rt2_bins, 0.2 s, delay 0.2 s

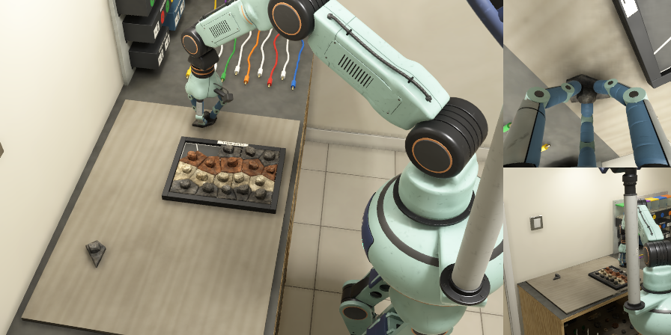R 541 -305 38, 0 0 -100, 90 44 0, 22, tips 0 -18 147, 16 9 147, -17 10 147. Base. Camera 222 876 1145, 11 -67 -73, -99 -17 1

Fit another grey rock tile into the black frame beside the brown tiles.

0 128 128 128 128 128 128 249 128 134 127 125 127 125 135 125 125 128 128 128
